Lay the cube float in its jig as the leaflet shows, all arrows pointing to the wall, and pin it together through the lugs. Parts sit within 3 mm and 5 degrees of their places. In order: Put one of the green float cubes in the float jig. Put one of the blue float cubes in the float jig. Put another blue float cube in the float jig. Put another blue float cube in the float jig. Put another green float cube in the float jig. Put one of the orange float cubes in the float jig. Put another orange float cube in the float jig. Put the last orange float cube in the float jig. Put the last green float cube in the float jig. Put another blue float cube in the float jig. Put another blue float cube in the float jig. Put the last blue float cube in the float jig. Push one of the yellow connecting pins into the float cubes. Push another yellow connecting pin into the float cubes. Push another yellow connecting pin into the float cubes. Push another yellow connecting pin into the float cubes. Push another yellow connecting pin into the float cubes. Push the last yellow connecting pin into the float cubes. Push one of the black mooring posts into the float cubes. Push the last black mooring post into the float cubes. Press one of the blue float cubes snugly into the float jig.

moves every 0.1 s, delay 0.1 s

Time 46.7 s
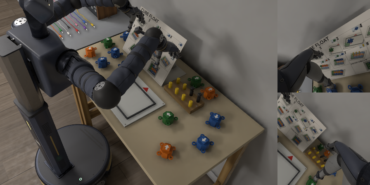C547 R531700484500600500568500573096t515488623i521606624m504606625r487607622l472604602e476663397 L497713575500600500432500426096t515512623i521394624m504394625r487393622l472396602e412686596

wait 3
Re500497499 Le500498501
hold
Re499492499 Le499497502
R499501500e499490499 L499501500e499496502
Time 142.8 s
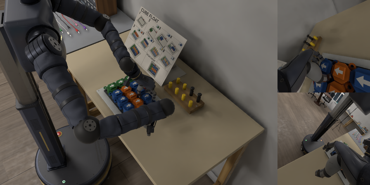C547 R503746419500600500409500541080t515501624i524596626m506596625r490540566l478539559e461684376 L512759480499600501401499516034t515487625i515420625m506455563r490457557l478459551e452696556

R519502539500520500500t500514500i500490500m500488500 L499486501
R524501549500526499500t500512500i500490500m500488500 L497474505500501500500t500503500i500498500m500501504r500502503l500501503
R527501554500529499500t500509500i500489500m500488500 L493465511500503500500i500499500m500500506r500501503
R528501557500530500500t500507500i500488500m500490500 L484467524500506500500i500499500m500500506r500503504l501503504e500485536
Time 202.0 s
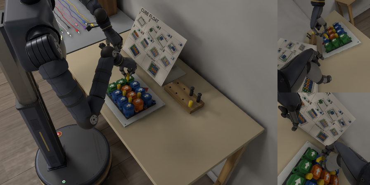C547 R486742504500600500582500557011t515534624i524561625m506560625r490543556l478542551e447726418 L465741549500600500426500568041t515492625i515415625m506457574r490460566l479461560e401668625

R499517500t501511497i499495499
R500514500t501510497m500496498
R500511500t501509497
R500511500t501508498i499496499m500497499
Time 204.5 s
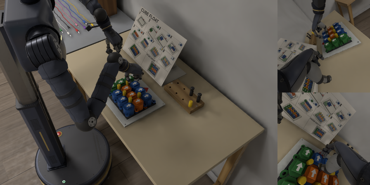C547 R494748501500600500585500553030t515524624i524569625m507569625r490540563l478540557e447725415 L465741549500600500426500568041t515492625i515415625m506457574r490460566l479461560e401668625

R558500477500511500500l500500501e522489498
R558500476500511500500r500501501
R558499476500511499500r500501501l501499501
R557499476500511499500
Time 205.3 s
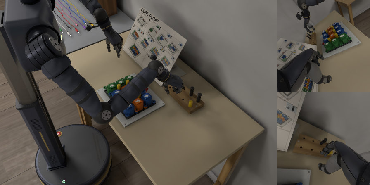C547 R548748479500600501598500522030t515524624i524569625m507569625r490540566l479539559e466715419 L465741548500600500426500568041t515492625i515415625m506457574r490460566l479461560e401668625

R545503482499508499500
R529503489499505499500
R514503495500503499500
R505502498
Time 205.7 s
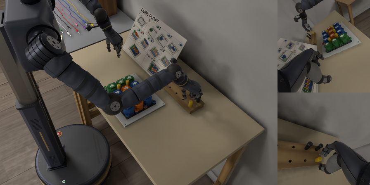C547 R567749471499600500600501510030t515524624i524569625m507569625r490540566l479539559e475708426 L465741549500600500426500568041t515492625i515415625m506457574r490460566l479461560e401668625

R501501499
hold
hold
hold
R499505500t500503500m500498500
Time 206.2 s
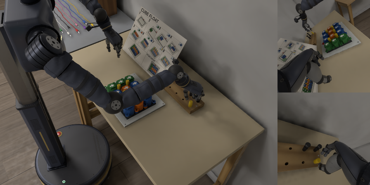C547 R569749471500600501600500509030t515524624i524569625m507569625r490540566l479539559e476708426 L465741548500600500426500568041t515492625i515415625m506457574r490460566l479461560e401668625

R499511500499500500500t501507499i500498500m500496499r500500498l500500499
R500515500t500504500i500496500m500496500r499500500l500500501
R500516501t500504500i500492500m500495500
R500513501i500496500m500496500r500500501l500500501
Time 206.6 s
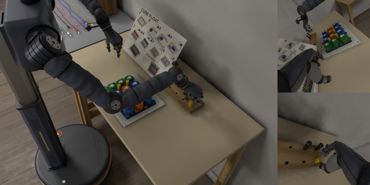C547 R569753471500600500600500509023t515529624i524568625m507566625r490540565l479539559e475709427 L465741548500600500426500568041t515492625i515415625m506457574r490460566l479461560e401668625

R500508500t500503500i500496500m500495500
Rt500503500i500497500
Rt500501500i500499500m499500500
Rt500506498i499498499m499497498r500500499l500500498
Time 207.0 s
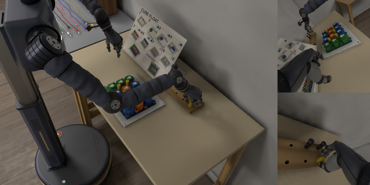C547 R569757471500600500600500509015t515531624i524562625m507561625r490540566l479539560e475710428 L465741549500600500426500568041t515492625i515415625m506457574r490460566l479461560e401668625

Rt501508498i499497499m500496498r500500497l501500497
Rt500506498i500498499m500497499
Rt500506498i500496499m500497499r500500497l501501497
Rt500509497i499495498m500496498r500500497
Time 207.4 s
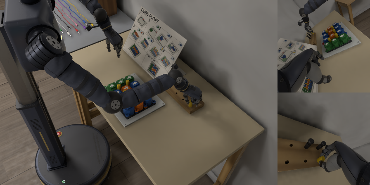C547 R569757471500600500600500509013t515533624i523561625m506561625r490540564l479539557e475710428 L465741549500600500426500568041t515492625i515415625m506457574r490460566l479461560e401668625

R500495500m500495498l500500498
R499488500t501509497r500500497l500500498
R496476501501499500500t501510497i499495499m500495498r500500497l500500498
R491466503501498500500l500501498
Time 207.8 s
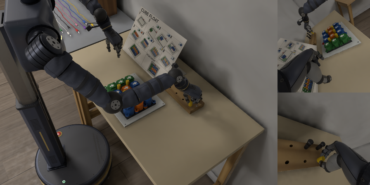C547 R568755471500600500600500509012t515534623i523561624m506560624r491540561l479540555e475709427 L465741549500600500426500568041t515492625i515415625m506457574r490460566l479461560e401668625

R477466507500495500500m500494498r500501497l500501498e496500484
R462473511500492500500t501512497i499493498l500501498
R450486514500490501500t501514496m499493498
R444496516500489501500m499493497r499501499l500501499
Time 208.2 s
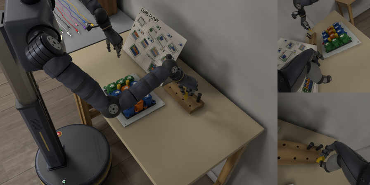C547 R559741474501600500599499516012t515534623i523560625m507560625r491541557l479541552e472710421 L465741549500600500426500568041t515492625i515415625m506457574r490460566l479461560e401668625

R442500517500488501500t501513496
R441501518500488501500t501512496m500494497r499501499
R441501518500488501500
R441501518500488501500
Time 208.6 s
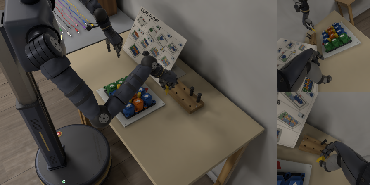C547 R537740480501600500595499530011t515534624i523561625m506560625r490542556l478542551e462716413 L465741548500600500426500568041t515492625i515415625m506457574r490460566l479461560e401668625

R441501517500488501500t501511497i499494498r500501499
R442501517500488501500
R448502516500489501500m500495498e485505493
R455502514500491501500r500501500
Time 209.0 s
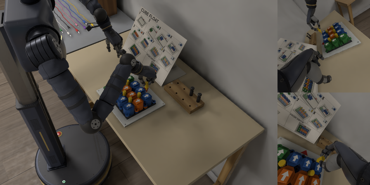C547 R508740488501600500587499549011t515534624i523560625m506560625r490542556l478542551e453720409 L465741548500600500426500568041t515492625i515415625m506457574r490460566l479461560e401668625

R470502509500494501500
R485502505500496501500
R495502502t501510497i500495498
hold
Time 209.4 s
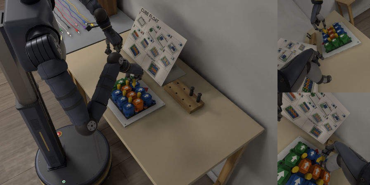C547 R495741493500600500582500557011t515534624i523560625m506560625r490543556l478542551e449721408 L465741549500600500426500568041t515492625i515415625m506457574r490460566l479461560e401668625

R500500500
hold
hold
hold
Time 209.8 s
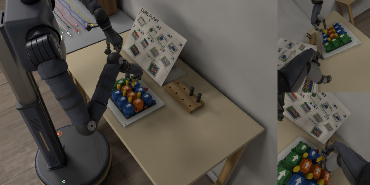C547 R494741493500600500582500558011t515534624i524560625m506560625r490543556l478542551e449721408 L465741549500600500426500568041t515492625i515415625m506457574r490460566l479461560e401668625

hold
R499506500500500499500
R498512500499500498500
R498516500
R499516500
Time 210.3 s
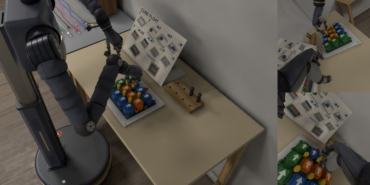C547 R494743493501600499582499558011t515534624i524560625m506560625r490543556l478542551e447722407 L465741549500600500426500568041t515492625i515415625m506457574r490460566l479461560e401668625

R500514500
R500511500500500499500
R500511500
R499512500
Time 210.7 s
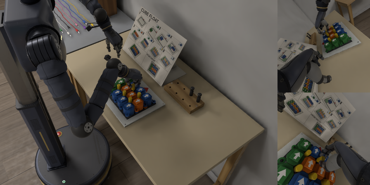C547 R494750493502600499582499558011t515534624i524560625m506560625r490543556l478542551e444723406 L465741549500600500426500568041t515492625i515415625m506457574r490460566l479461560e401668625

R500510499
R500506500
R500503500
hold
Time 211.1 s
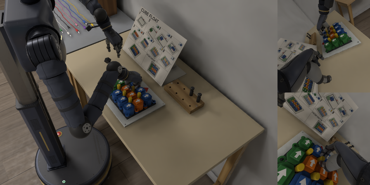C547 R494754493502600499582499558011t515534624i524560625m506560625r490543556l478542551e443723406 L465741549500600500426500568041t515492625i515415625m506457574r490460566l479461560e401668625

hold
Rt500505498i499498499m500497499
R500499500t501500500i500499500m500499500
Rt500499500i500502500m500502500
R500497500t500498500i500503500m500503500
R500494500500500501500t500497500i500504500m500504500
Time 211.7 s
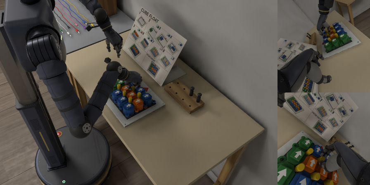C547 R494754493502600499582499558013t516532624i524561625m506560625r490543556l478542551e443723406 L465741549500600500426500568041t515492625i515415625m506457574r490460566l479461560e401668625

R501490500501500502500t500493500i500506500m500507500r500499502l500499501
R504484500r500497503l500500503
R509480499r500499505l500499503
R523485499t500497500i500503500m500504500r500499503l501498506
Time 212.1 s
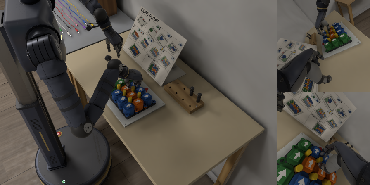C547 R494749493501600500582499558026t515526624i524567625m506567625r490542558l478541552e445722406 L465741549500600500426500568041t515492625i515415625m506457574r490460566l479461560e401668625

R538493498r500500502
R550498498i500502500r500501504l500500503
R557499498i500501500r500500504l500500502
R559499498t500499500i500501500
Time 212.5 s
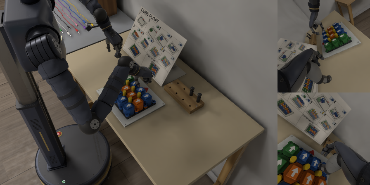C547 R510745492500600500582500558032t515524624i524570625m506571625r490541562l479539558e454719409 L465741549500600500426500568041t515492625i515415625m506457574r490460566l479461560e401668625

R560499498i500501500
R560500498r500499501
R560500498l501500501
R560500497r500499501
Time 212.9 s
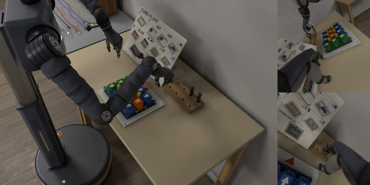C547 R533745492500600500582500558033t515523624i524571625m506571625r490541565l478539559e467714417 L465741548500600500426500568041t515492625i515415625m506457574r490460566l479461560e401668625

R559500498r500500501
R556500498
R549500498
R535500498
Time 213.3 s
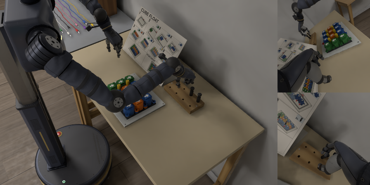C547 R559745491499600500582500558033t515523624i524571625m506571625r490540566l479539560e479705428 L465741548500600500426500568041t515492625i515415625m506457574r490460566l479461560e401668625

R520500499
R509500499
hold
hold
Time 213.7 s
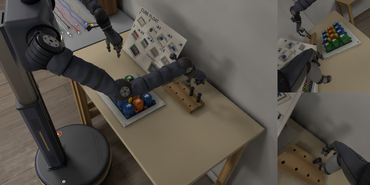C547 R572745490500600500582500558033t515523624i524571625m506571625r490540566l479539560e485698435 L465741549500600500426500568041t515492625i515415625m506457574r490460566l479461560e401668625

hold
hold
hold
hold
R499505500
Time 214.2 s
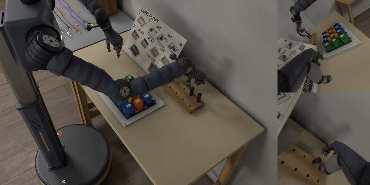C547 R572745490500600500582500558033t515523624i524571625m506571625r490540566l479539560e485698435 L465741549500600500426500568041t515492625i515415625m506457574r490460566l479461560e401668625

R499511500500501500500t500502500i500498500m500497500
R499517501t500503500i499500501m500499500l500500499
R499520501500500500500t500508499i499498500m500497499r500500498l500500498
R500519500t500504500i500497500m500496500r499500500l500499500
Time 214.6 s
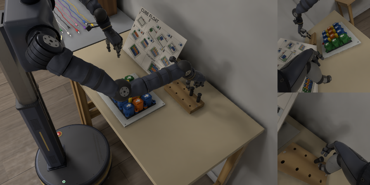C547 R572750490500600500582500557031t515524624i524570625m506569625r490540566l479539560e484700436 L465741548500600500426500568041t515492625i515415625m506457574r490460566l479461560e401668625

R500516500t500506500i500491500m500492500r500500501l500500501
R500510500t500502501i500490501m500492501r500500501l500500501
R500506500t500502500i500496500m500496500
Rt500503500i500496500m500497500
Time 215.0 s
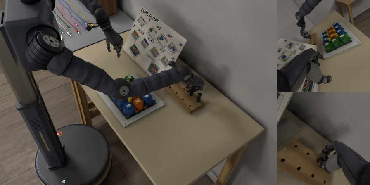C547 R572757490500600500582500557017t515530624i524563626m506563625r490540566l479539560e483701438 L465741549500600500426500568041t515492625i515415625m506457574r490460566l479461560e401668625

Rt500501499i500497499
Rt500508498i499494499m500496499r500500498l500500498
Rt501513496i499493498m500494497r500500497l501500497
Rr500500497
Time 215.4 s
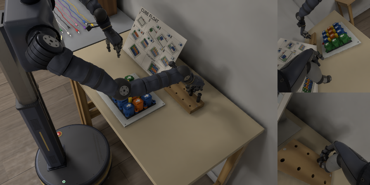C547 R572757490500600500582500557013t515532624i523559625m506560625r490540565l478539559e483701438 L465741549500600500426500568041t515492625i515415625m506457574r490460566l479461560e401668625

Rt501513496i499493498m499494497r500500497l501501497
Rt501512497r500500497
R500494500t501511497i499494498r500500497l500500498
R499487500m500494498r500500497l500500498
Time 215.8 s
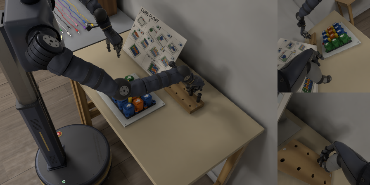C547 R572757490500600500582500557011t515533624i524558625m506560624r490540561l479540555e483701438 L465741549500600500426500568041t515492625i515415625m506457574r490460566l479461560e401668625

R495474499500498500500t501510497m500495498l500500498
R488463499500495500500t500509497i499495498r500501497l500501498
R473461499500489500500l500501498e496502471
R457467500500483501500l500501498
